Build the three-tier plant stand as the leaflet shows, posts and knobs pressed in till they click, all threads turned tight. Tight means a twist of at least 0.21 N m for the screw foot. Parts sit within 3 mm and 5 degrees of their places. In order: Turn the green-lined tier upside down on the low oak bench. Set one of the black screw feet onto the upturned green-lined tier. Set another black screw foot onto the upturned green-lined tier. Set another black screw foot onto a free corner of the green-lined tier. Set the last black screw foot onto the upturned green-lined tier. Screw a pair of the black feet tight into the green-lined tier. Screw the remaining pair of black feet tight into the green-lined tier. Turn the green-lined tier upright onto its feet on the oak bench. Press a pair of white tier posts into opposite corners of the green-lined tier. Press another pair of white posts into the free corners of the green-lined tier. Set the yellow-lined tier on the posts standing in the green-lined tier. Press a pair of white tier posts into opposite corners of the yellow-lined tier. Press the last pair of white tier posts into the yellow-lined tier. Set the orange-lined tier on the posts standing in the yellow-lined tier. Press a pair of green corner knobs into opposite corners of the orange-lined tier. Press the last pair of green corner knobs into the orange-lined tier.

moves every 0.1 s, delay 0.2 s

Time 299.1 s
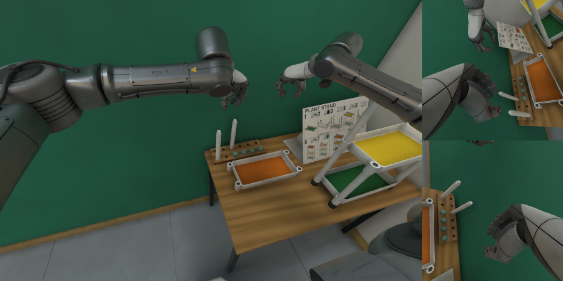C545 R573596411522592531413504550025t515530634i526571635m507571635r489543571e631565312 L515589382484597517426499432025t515470634i526428635m507429635r489457571e424544317 E485545

R456531511499482501500 L484527511502481502500
R455531511499483502500 L484527511502481501500
R456530511499483502500 L485527511503481501500
R456531510499483502500 L486527511502481500500
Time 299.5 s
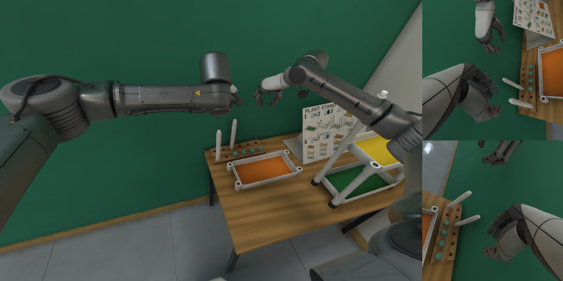C545 R553612416511593534403503523025t515530634i526571635m507571635r489543571e616577324 L507602387477596513450500413025t515470634i526428635m507429635r489457571e426552318 E485545

R457530510499483502500 L489527511501481499500
R461529509500485502500 L493525513501481497500
R468527507500488501500 L498522513501482495500e520518499
R481523503500493500500 L502520513500483492500e519516498
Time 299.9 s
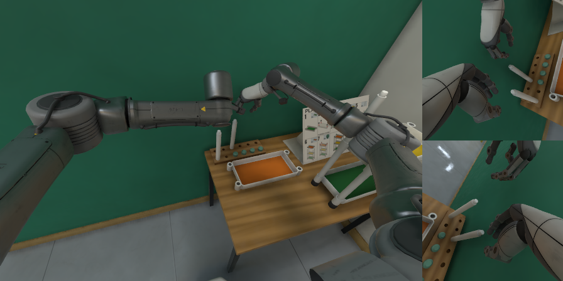C545 R535625421500594534400501499025t515530634i526571635m507571635r489543571e601584332 L502614392475596508476502403025t515470634i526428635m507429635r489457571e432561318 E485545

R492517501 L504519514500484490500
R498509499 L507518514499485489500
L508517513499486488500
R500499498 L508517512500487489500
